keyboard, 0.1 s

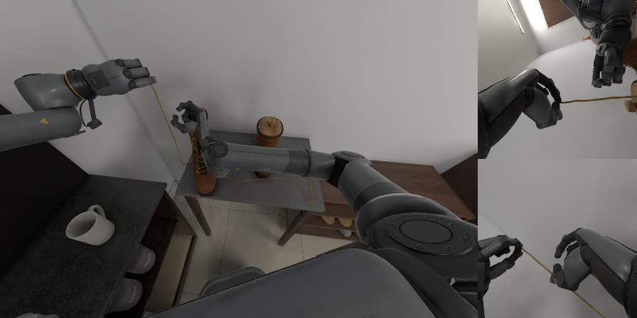R -204 294 443, -94 -21 29, 33 -23 92, 3, tips 17 32 108, 25 60 109, 6 44 75, -13 40 67. L -243 190 459, 50 19 85, -83 39 40, 0, tips 16 -40 108, 24 -51 110, 6 -45 65, -13 -42 58. Base. Camera 629, 0 76 65, 100 0 0

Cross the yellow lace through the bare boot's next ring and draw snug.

R> x1
